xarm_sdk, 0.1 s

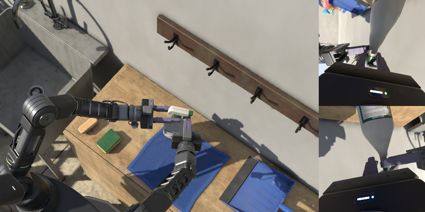R 654 -154 1056, 79 50 -35, -53 85 0, 0. L 637 -115 1067, 57 -82 0, 82 57 0, 32. Camera 56 -451 2614, 33 25 -91, 61 -79 1
right.set_servo_cartesian([654.3, -153.9, 1055.9, 179.4, 69.8, -148.5])
right.set_gripper_position(0)
left.set_servo_cartesian([636.6, -115.3, 1067.2, 176.6, 90.0, 121.6])
left.set_gripper_position(250)

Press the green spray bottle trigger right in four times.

right.set_servo_cartesian([650.4, -137.2, 1057.9, 179.5, 70.1, -147.0])
right.set_gripper_position(4)
left.set_servo_cartesian([636.2, -125.2, 1068.8, -14.3, 89.8, -69.8])
left.set_gripper_position(0)
